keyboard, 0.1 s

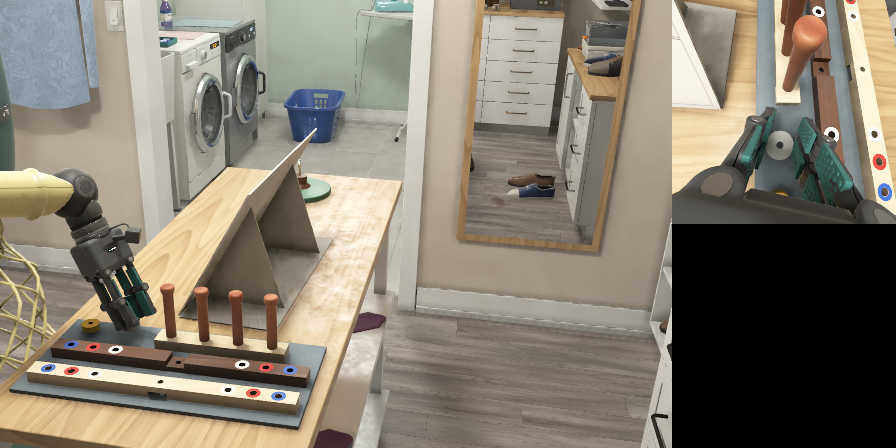R -347 659 1118, 42 88 -21, -46 1 -89, 32. Camera 715, 0 40 92, 100 -1 0

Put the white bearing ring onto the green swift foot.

> d2 r12 w18 x32
